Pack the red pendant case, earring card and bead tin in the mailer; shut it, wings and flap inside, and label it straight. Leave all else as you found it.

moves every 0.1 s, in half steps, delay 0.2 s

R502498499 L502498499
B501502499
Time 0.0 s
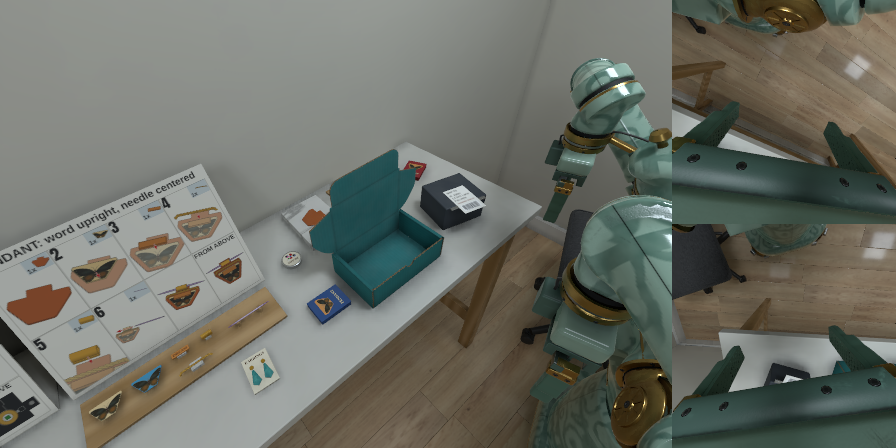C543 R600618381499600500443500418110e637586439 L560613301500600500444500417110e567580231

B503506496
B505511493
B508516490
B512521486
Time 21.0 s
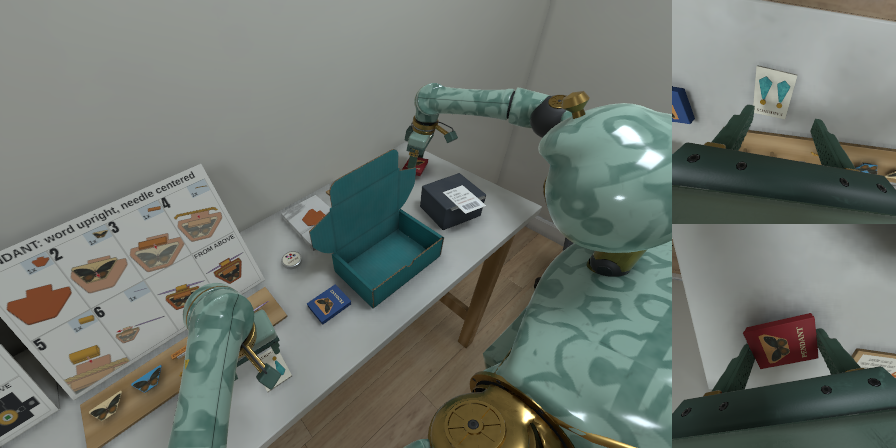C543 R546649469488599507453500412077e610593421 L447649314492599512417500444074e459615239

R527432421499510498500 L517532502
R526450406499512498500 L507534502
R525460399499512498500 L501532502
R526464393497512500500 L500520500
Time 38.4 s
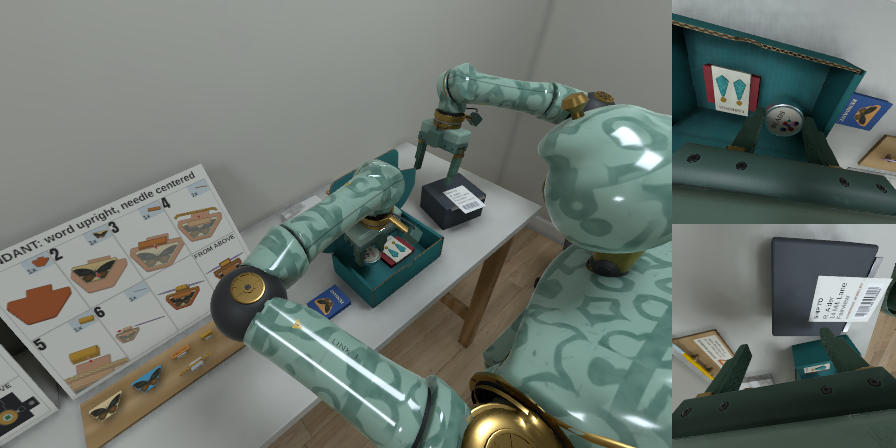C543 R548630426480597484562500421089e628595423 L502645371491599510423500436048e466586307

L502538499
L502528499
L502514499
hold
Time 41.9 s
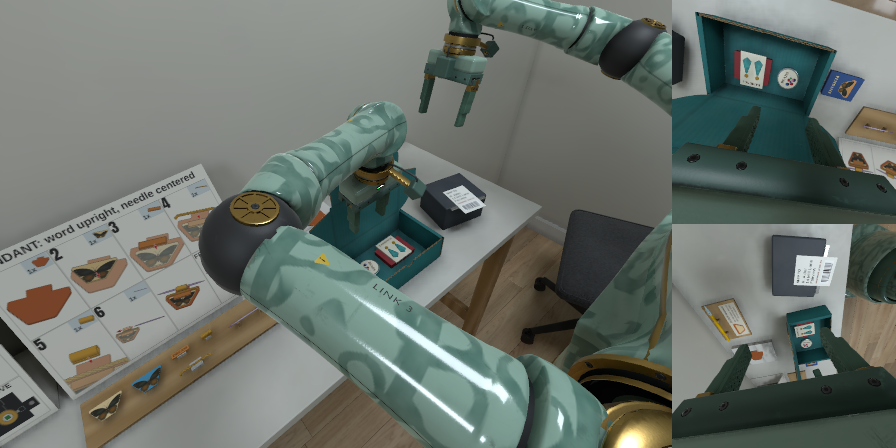C543 R549589426479597484562501421089e625557410 L502616371491599511423501436059e478551301

R500466500e493464488 L500466500e513464497
R500476500e493474491 L500476500e507474499
L500488500500500500500
hold
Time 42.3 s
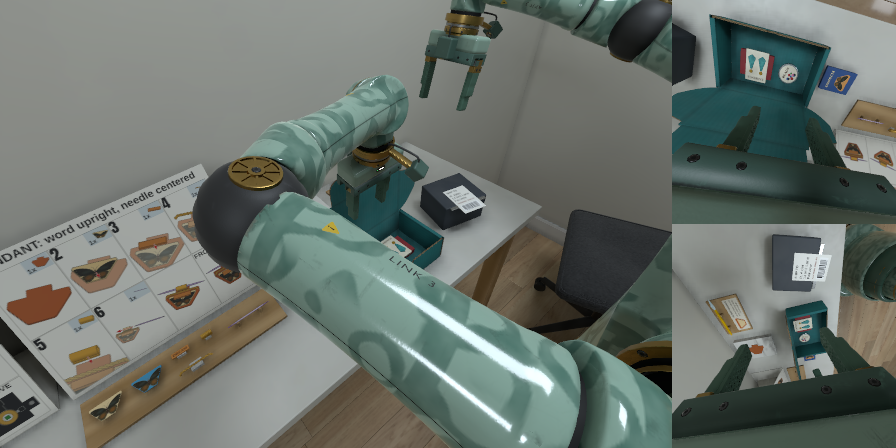C543 R548581426479597484562500422089e623549407 L501608372491599511423500436059e480543300

hold
R500496500 L500494500500500500500
hold
hold
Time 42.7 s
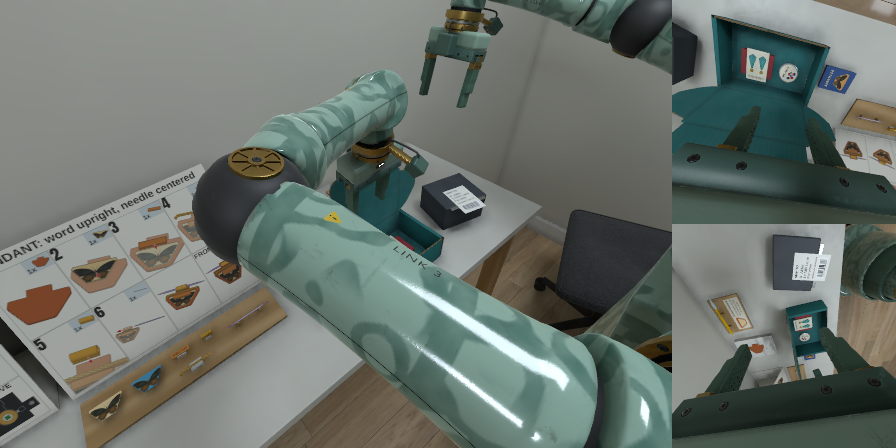C543 R548580426479597484562500421089e623548407 L501607372491599511423500436059e481541300

R495510494499500498460 L489498493501518502481
R489522489499500498460 L478500484503536500500
R481536482500500500460 L467500475504548499500
R477542477501500502487 L463500473506556501500
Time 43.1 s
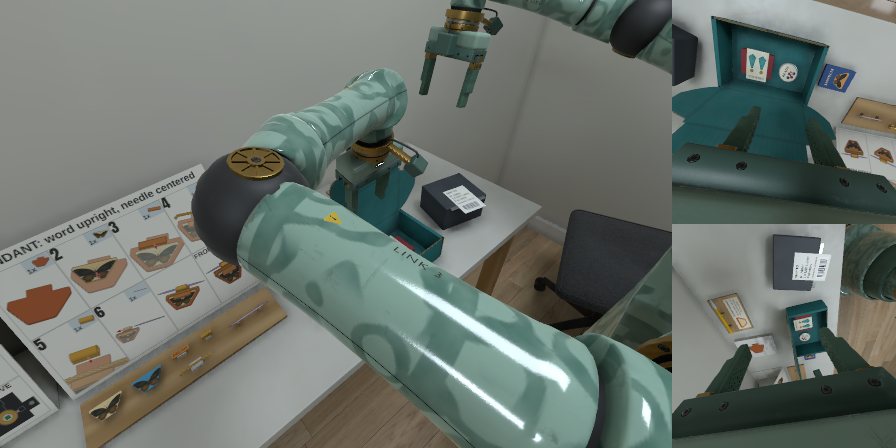C543 R548581426480597484562500421084e622548407 L501606371492599511420500440050e480542299

R477550477 L462498474506562501500
R476552479500500500500 L462500477506562501500
R474552477 L460500481506562501500
R473552475 L458500485506562501500
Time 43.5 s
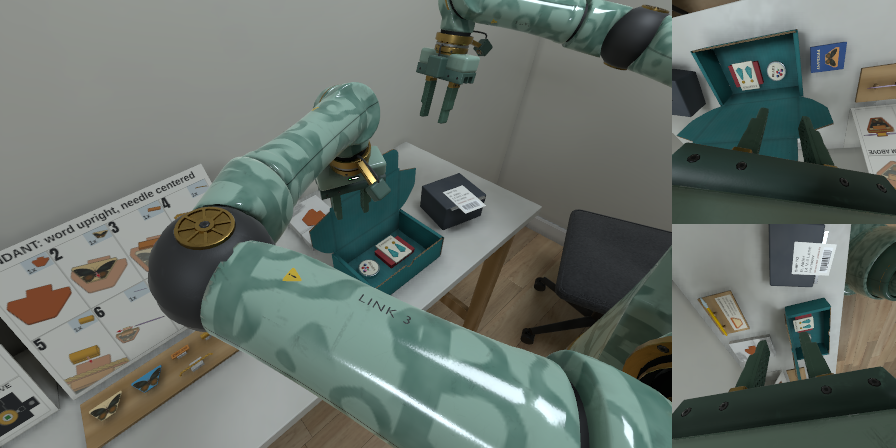C543 R543590422480597484562500421040e620553407 L493607366498599517403502476040e473548289

R476548476 L457500490506560501500
R478544479 L456500496507562502500
R480538480 L456500502507562502500
R482534484 L455502507504560502500
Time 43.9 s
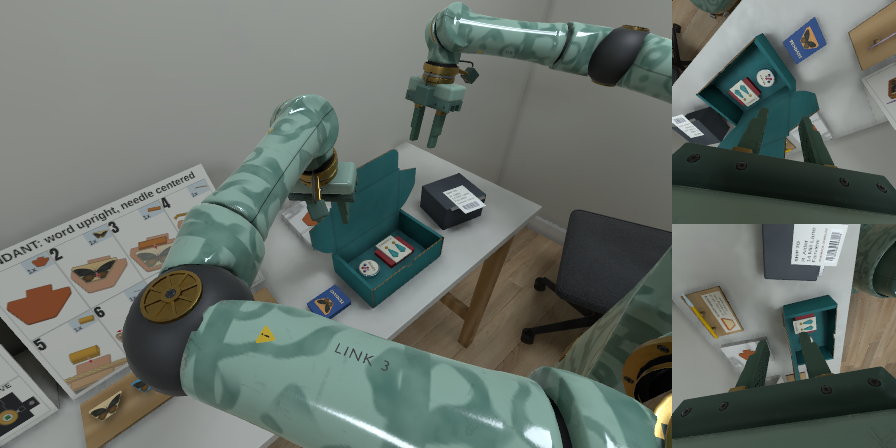C543 R538601417480597484562500422040e617560406 L484607362507598520402503521040e469554281

R482530484 L460508511504558502500
R483530485 L468514515506554501500
R483530485 L488528520504540502500
R483528485 L508542524504524502500
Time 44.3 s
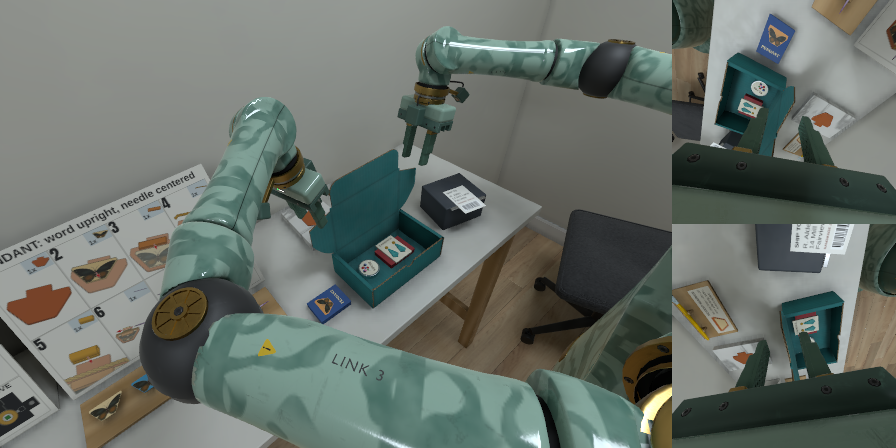C543 R533609414480597484562500422040e614564405 L475608363517597518422502562040e470559283

R486524485 L521546524501512502500
R489518489500500500500 L524540521501504502500
R494510492 L517522512
L507506502
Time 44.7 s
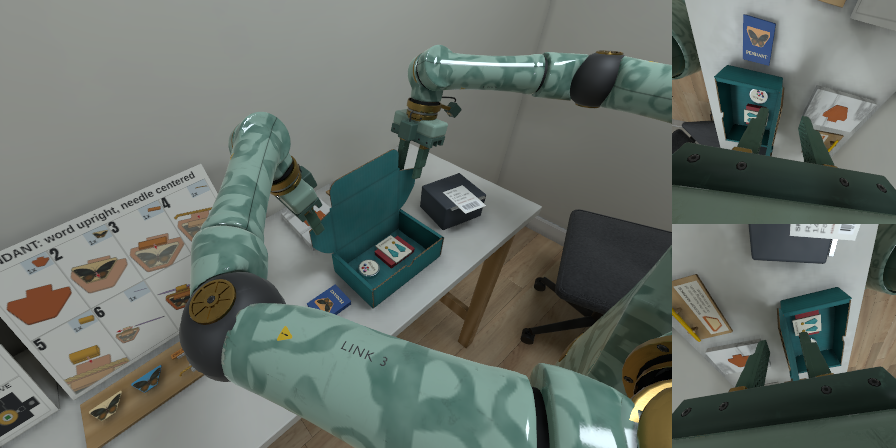C543 R529616411480597484562500422040e611568403 L475616368521597516437501578040e473565289

hold
R502498499
R502500499500500500460 L502500499500500500460
L503500498
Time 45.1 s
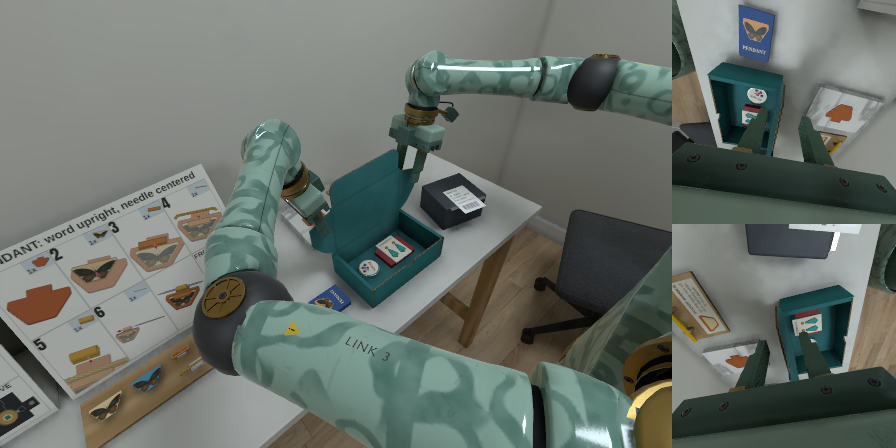C543 R528617410480597484562500422040e610568403 L477619370520597516437500578040e474567290

L503498495
hold
R502498499500502500500 L502498499500496500500
R503498498499518498500 L503498498500482500500
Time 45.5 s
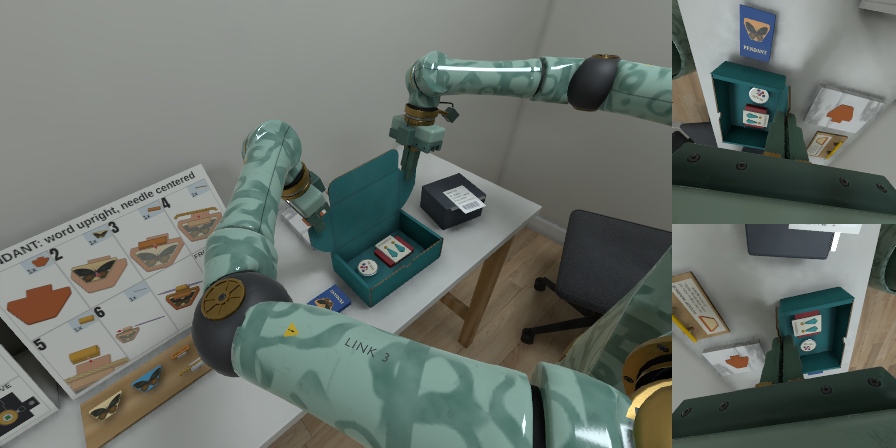C543 R529617410480597484562500422002e610569403 L477619369520597516437501578002e474567290

R505498493499536498500 L505498493503466500500
R507498487500550500500 L510498490503450500500
R509498483499560498500 L513498490502438499500
R508498481500566500500 L515498490502434499500e487480474
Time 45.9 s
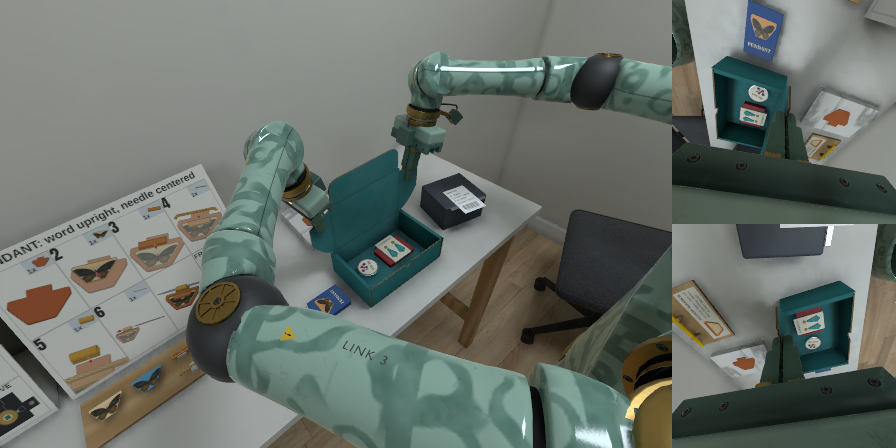C543 R529617410478597487551500414002e612568404 L478620369518597518427501569002e473566288

R505500481501570502500 L518498491504432499500
R504500479502570503500 L521498491507430502500
R504500476504570505500 L524500492508430501500
R503502475505568506500 L525502493511432501500
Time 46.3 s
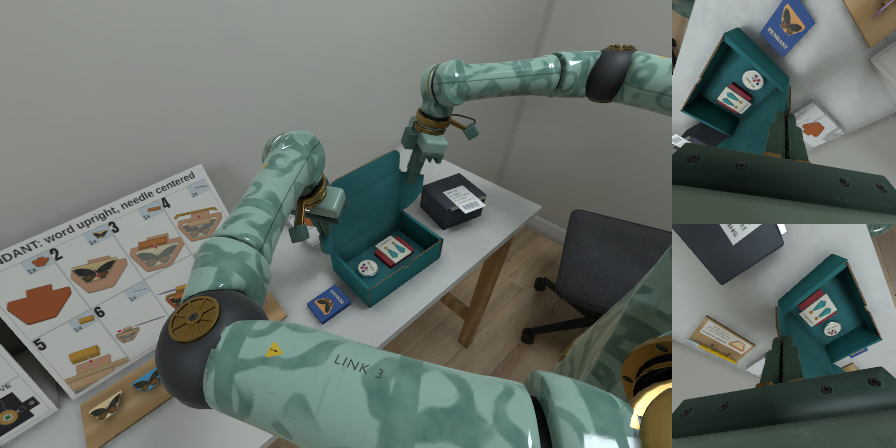C543 R530617406473596500506502400002e617566406 L481620367506597525404499528001e470563282

R503504475506566511500 L525504493514436502500
R502506476508564514500 L525504493517438502500
R500506474508560517500 L525506493520440502500
R500508474509554521500 L525508493522446503500
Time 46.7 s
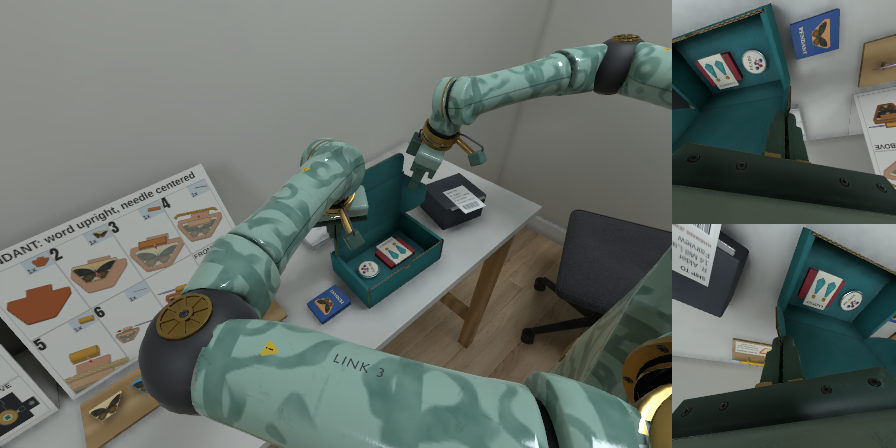C543 R531618402471594519456505410002e617562406 L485620365488594532403495476001e469560281

R503512475514546525500 L524512492527456505500
R507516474518532526500 L523516487530468509500
R511520476522520528500 L523518484531478514500
R513522477525512529500 L522522483531488517500
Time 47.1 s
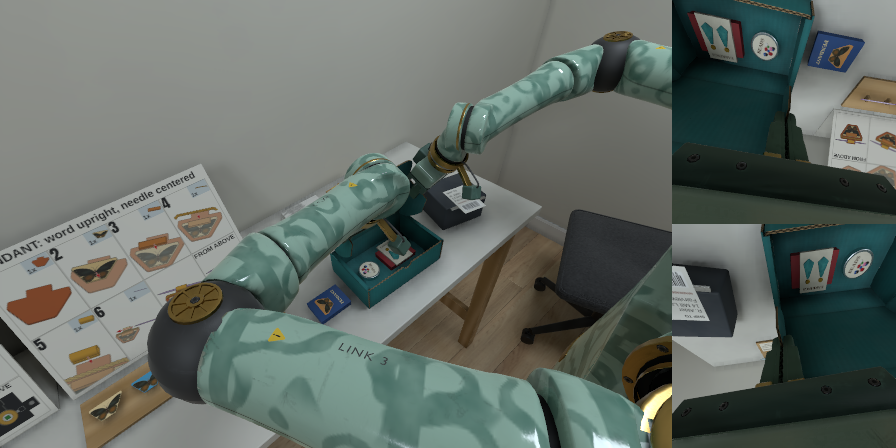C543 R531619397469587539424502435002e613561405 L490622364468586539421498439001e470561283

R514526479529506528500 L519526482533496520500
R514528479530498525500 L516528482530502522500
R514530482533492523500 L515528483528506526500e509552493
R513532485532492521500 L513530485527506527500e512550496
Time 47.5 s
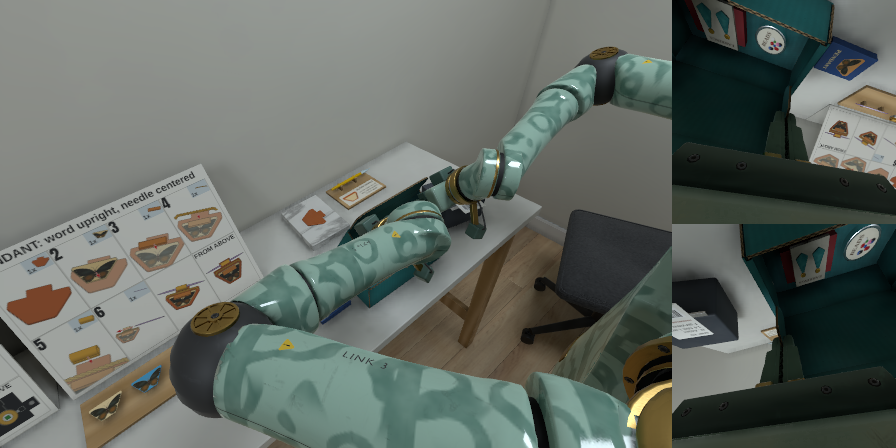C543 R534623392458569559417497444002e612568404 L494626360452568555428504431001e471570282

R512532486530492519500e511576481 L510530487524506527500
R509530488529494518500e521584478 L508528491521506524500
R509528488525494516500e520572477 L508526494522504521500e517552489
R505524491520496512500e515552480 L506522495518502516500e517550486
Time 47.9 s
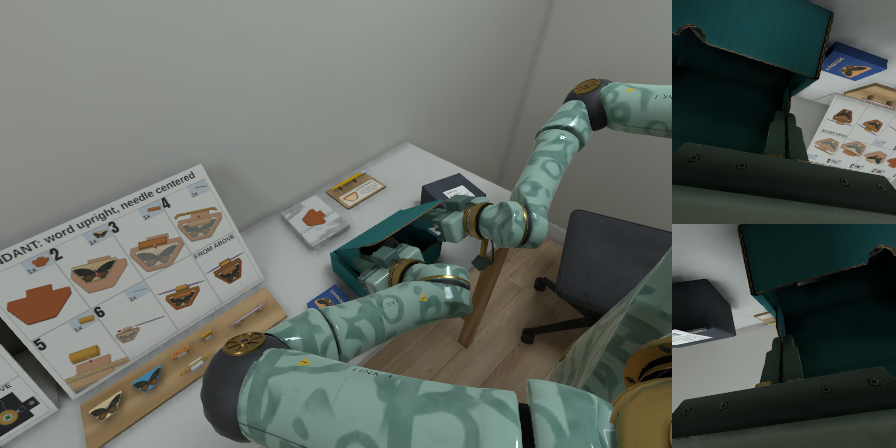C543 R536629389445544571420498440002e612581401 L496632357442544568424502435002e473582281

R504520492513498510500e510538484 L503516498513502513500e514538489
Re509520493
R500502497498498497500 L501500502496502498500
R497492500486498488500 L499488506486502488500
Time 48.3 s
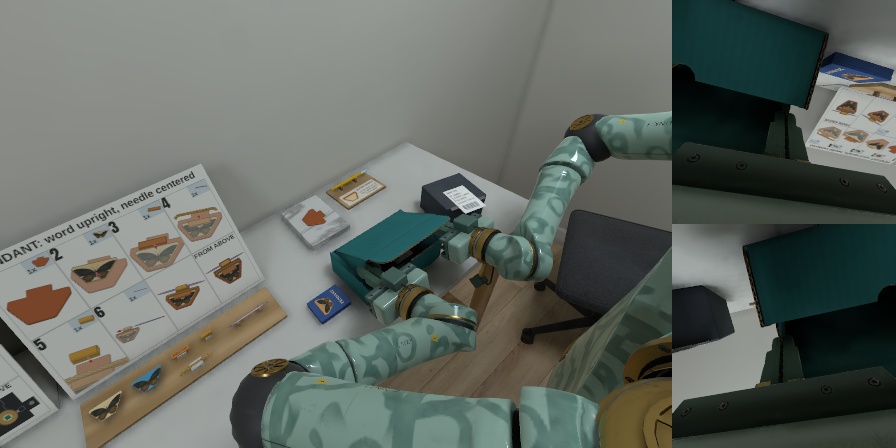C543 R538634388441525576421500439002e615594396 L497636355438525575423500436001e477592279

R497486502479496483500 L498480507479502483500
R497490500485496487500 L499484506486502488500
L501494502495502497500
hold
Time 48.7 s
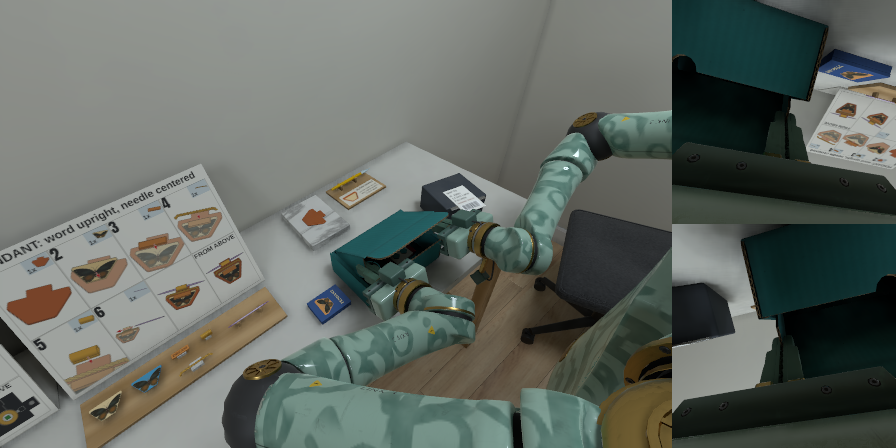C543 R537631389442534574421500439002e617592398 L496634356440535572423500436002e475589278

L501498502
L501498502500502500540
L501498502500502500540
L501498502500502500540
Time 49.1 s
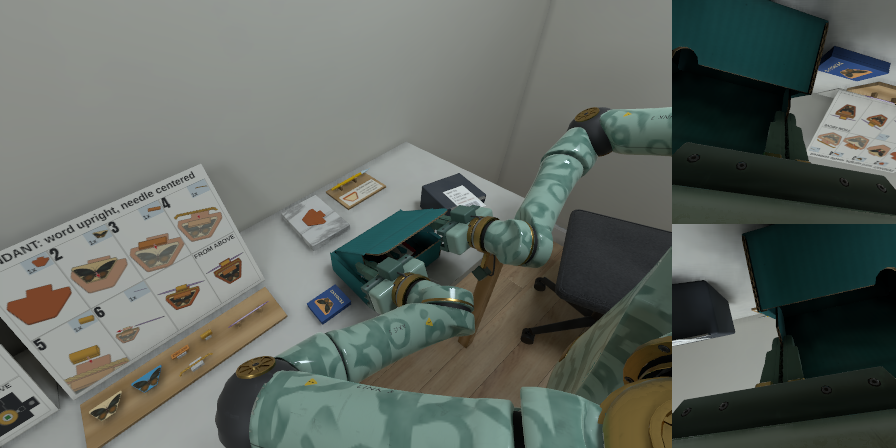C543 R537631389443536574421501439002e617591398 L496634356441537571423500436001e475588278

L500500500500500500540
L500500500500500500540
L500500500500500500539
hold
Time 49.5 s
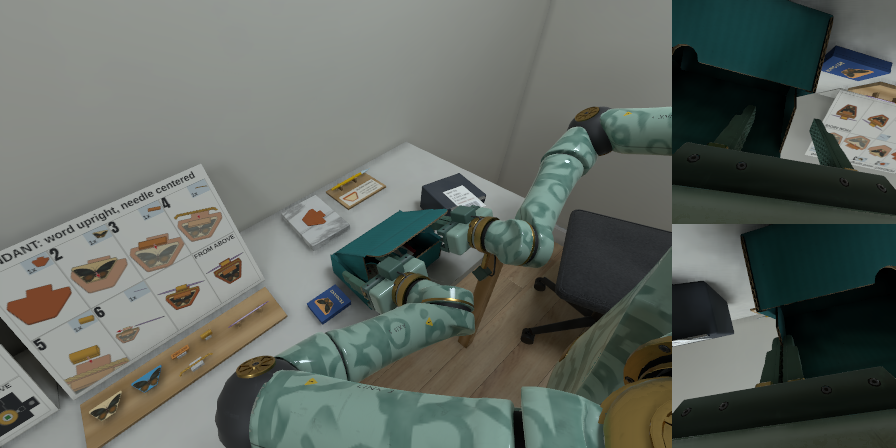C543 R537631388442536573422500438002e617591398 L497634356441537572423500437081e475588278

hold
hold
L500498500e504524479
Le512550457
L500498500e521562448
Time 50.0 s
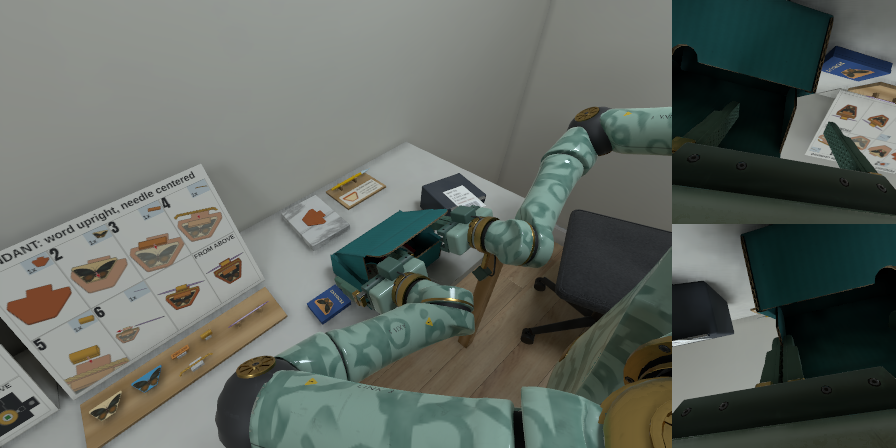C543 R537631388442536573422500438002e617591398 L497634356441537572423500437110e475588278

L498496501e526564449
Le530562451
L499496498503500500500e535560454
L499496498e542558457
